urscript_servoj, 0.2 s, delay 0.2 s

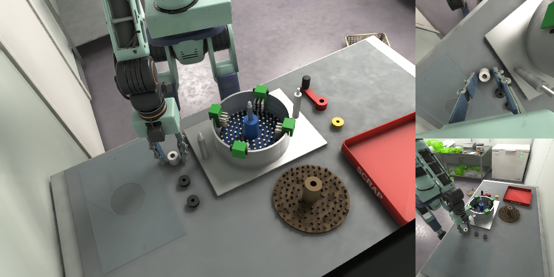R joints 15 41 9 100 -9 40 3, 530 -65 889, -1 1 -100, 7 100 1, 45. Torso joints 394. Base. Camera 1020 76 1578, -60 -5 -80, 11 98 -14
servoj([0.2545, 0.7144, 0.1602, 1.7534, -0.1555, 0.6939, 0.0577])
rq_move(172)
set_torso([0.394])
set_base([0.000, 0.000, 0.0000])

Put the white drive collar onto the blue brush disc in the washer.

servoj([0.2542, 0.7208, 0.1587, 1.7525, -0.1562, 0.6880, 0.0574])
rq_move(222)
